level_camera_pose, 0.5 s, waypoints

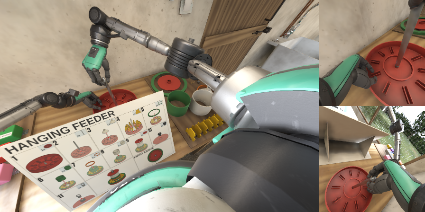R -229 319 370, 0 100 -3, -38 -3 -93, 8, tips 15 35 125, 24 58 126, 7 57 126, -10 40 66, -21 39 59. L -323 490 364, 42 91 0, 4 -2 -100, 5, tips 15 -32 124, 15 -61 125, 6 -43 74, -10 -40 66, -22 -39 60. Base. Head -31 50. Camera 518, 2 80 60, 100 -3 0
R443580343500600497462497407008t500500500i500500500m500500500r500500500l500500500 L419622341542591500504498400005t500500500i500500500m500500500r500500500l500500500 B500500500 E500500

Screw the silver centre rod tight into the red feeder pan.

R443579342497600499410497456000t502516493i498491497m499493496r500500495l501501495 L419622341542591501506498400005m501500499r501500500
